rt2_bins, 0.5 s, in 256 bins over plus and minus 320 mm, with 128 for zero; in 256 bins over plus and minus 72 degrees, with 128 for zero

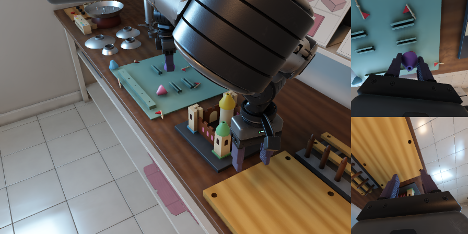R 300 -340 221, 0 0 -100, -99 -11 0, 57. L 210 307 131, 1 0 -100, -5 -100 0, 41. Base. Camera 67 -816 748, 11 78 -61, 98 -17 -4

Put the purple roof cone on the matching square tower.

0 128 128 128 128 128 128 99 158 84 141 128 129 128 155 128 128 128
